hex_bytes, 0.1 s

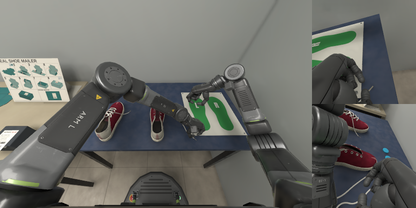R 209 431 371, -10 97 -23, -90 1 43, 6, tips 18 32 106, 18 61 108, 7 44 74, -10 40 66, -21 39 59. L 221 563 248, 10 95 -30, -94 0 -33, 5, tips 18 -32 106, 18 -61 108, 6 -44 74, -10 -40 66, -21 -39 60. Base. Head 0 46. Camera 604, 0 75 66, 100 0 0

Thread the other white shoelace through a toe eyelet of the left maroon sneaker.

800800800800800800EFE8008008008008008008008008008008008008008008007FF7E283B800800800F22800800800800800800800800800800800800800800800800800800800800
